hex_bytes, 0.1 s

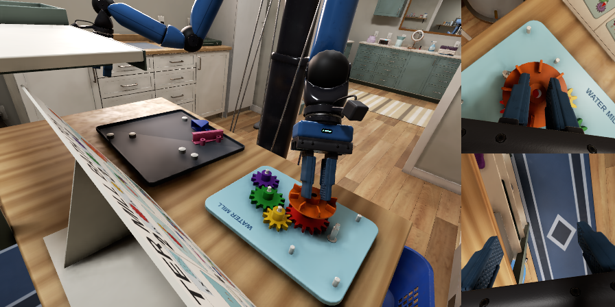R -481 256 990, -17 98 -7, -70 -7 71, 94. L 179 269 341, -4 82 -57, -100 0 7, 23. Camera 377, 5 51 86, 100 -9 0

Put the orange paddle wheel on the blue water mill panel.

80080080080080080000083E75184C8268057CCFFF
